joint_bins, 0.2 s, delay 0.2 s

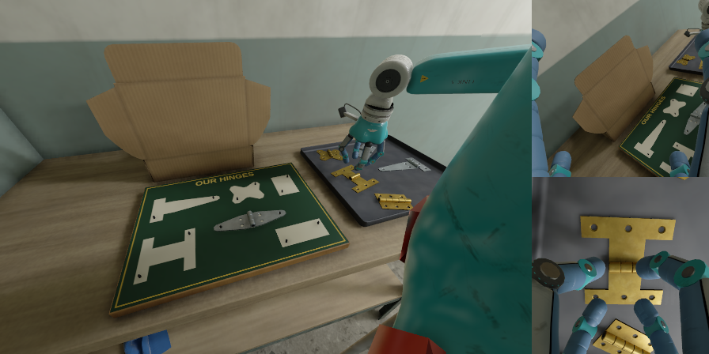R joints -21 64 3 108 -122 77 -22, 258 -560 66, 6 -6 -100, -86 -51 -2, 36, tips 0 -25 123, 25 0 123, 0 25 123, -25 0 123. L joints 33 41 -11 135 -98 56 -71, 378 83 460, 30 -94 -17, -86 -35 36, 126, tips 0 73 123, 73 0 123, 0 -73 123, -73 0 123. Torso joints 574. Base. Head -47 38. Camera 134 -63 360, 54 -57 -62, -73 -68 0

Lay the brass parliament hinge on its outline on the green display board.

129 127 127 125 129 128 126 73 128 128 128 128 128 128 128 128 128 128 128 128 128 128 128 128 128 128 128 255 128 128 128 128 128 128 128 128 128 128 128 128 128 128 128 128 128 128
